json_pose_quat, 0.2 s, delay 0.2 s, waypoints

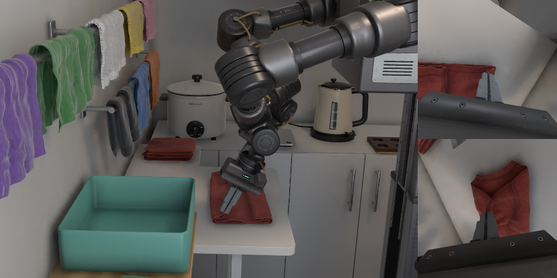R 402 -64 76, 54 2 -84, -84 -3 -54, 3. L 444 180 40, 44 2 -90, 90 3 44, 2. Base. Camera 469 1525 645, 1 -95 -30, -100 -2 1
{"right": {"position": [0.402, -0.064, 0.076], "rotation": [0.204, -0.689, 0.667, -0.197], "gripper": 0.003}, "left": {"position": [0.444, 0.180, 0.040], "rotation": [0.158, 0.676, 0.701, 0.165], "gripper": 0.002}, "base": [0.000, 0.000, 0.000]}

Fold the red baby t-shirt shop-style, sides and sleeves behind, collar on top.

{"right": {"position": [0.376, -0.064, 0.034], "rotation": [0.202, -0.688, 0.668, -0.197], "gripper": 0.006}, "left": {"position": [0.432, 0.177, 0.024], "rotation": [0.190, 0.667, 0.692, 0.198], "gripper": 0.000}, "base": [0.000, 0.000, 0.001]}
